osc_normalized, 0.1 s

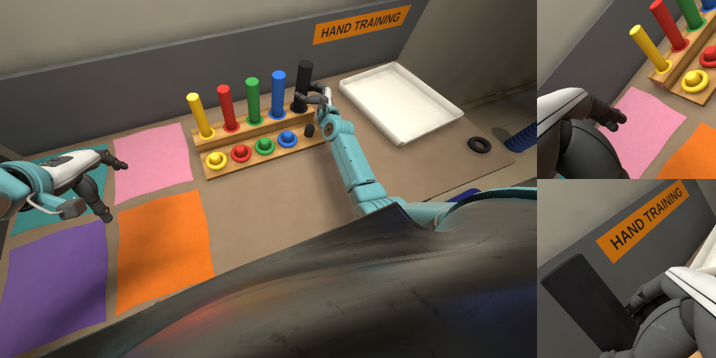R 631 -366 935, 87 46 -19, 47 -88 0, 38, tips 16 20 124, 20 73 125, 3 72 126. L 399 197 1032, 0 0 -100, -97 26 0, 96, tips 15 12 123, 21 -106 124, 4 -106 125. Base. Head -22 61. Camera 109 -25 1409, 45 -18 -87, -38 -93 0

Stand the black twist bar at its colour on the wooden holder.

[0.001, 0.000, -0.017, 0.000, 0.000, 0.000, 0.52, 0.000, 0.000, 0.000, 0.000, 0.000, 0.000, 0.000, 0.000, 0.000, 0.000, 0.000, 0.000, 0.000, 0.000, 0.000, -1.00, 0.000, 0.000, 0.000, 0.000, 0.000, 0.000, 0.000, 0.000, 0.000, 0.000, 0.000, 0.000, 0.000, 0.000]
